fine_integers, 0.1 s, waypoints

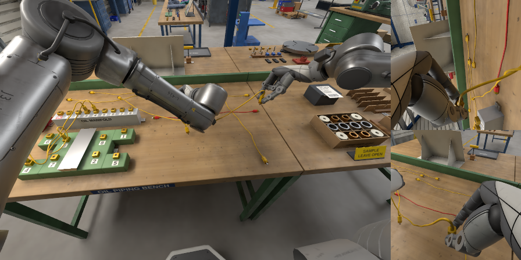R 541 -314 234, -4 52 -86, 100 7 0, 2, tips 16 37 134, 17 62 136, 7 49 68, -11 47 60. L 660 5 150, 25 82 -51, -96 29 0, 4, tips 15 -32 136, 18 -56 136, 7 -49 68, -11 -47 60. Base. Head -9 46. Camera 133 -17 537, 69 -10 -72, -15 -99 0
54120,-31441,23377,-18364,-19772,-5140,222,1634,3717,13417,1707,6206,13570,703,4913,6762,-1125,4721,6028,66003,451,15029,-13165,17692,7446,448,1534,-3178,13553,1784,-5568,13564,700,-4923,6770,-1088,-4720,6020,0,0,0,-1515,8006

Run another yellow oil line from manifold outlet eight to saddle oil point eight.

54263,-31274,23332,-18378,-19779,-5110,0,1049,5606,12717,2035,4309,12808,687,4796,6821,-1120,4660,6006,66148,617,14938,-13186,17753,7459,0,1848,-5652,12832,2196,-3581,12776,704,-4902,6682,-1086,-4717,6027,-4680,-4297,-106,-1618,7998
